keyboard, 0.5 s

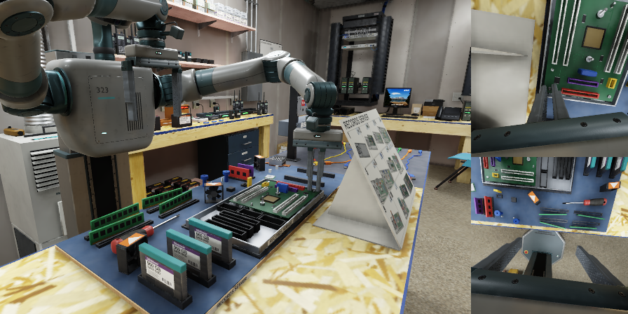R -209 70 745, 0 100 0, -63 0 -78, 128. L 229 280 765, 0 100 0, -95 0 32, 12. Camera 325, 0 24 97, 100 0 0

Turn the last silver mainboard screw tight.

L> e2 x12
